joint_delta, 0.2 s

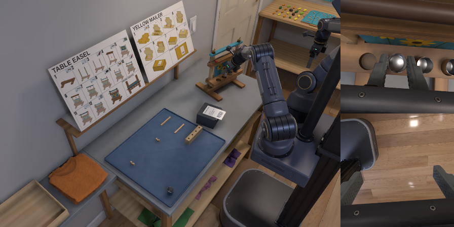R joints 19 -26 -35 119 -29 68 -45, 125 -469 284, 0 0 -100, 0 -100 0, 110. L joints -49 73 -4 62 -43 40 61, 547 -244 158, 51 -13 -85, -24 -97 0, 29. Torso joints 552. Base. Camera -70 1116 1159, 45 -57 -69, -79 -62 0

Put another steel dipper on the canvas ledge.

L500498499504499498501472
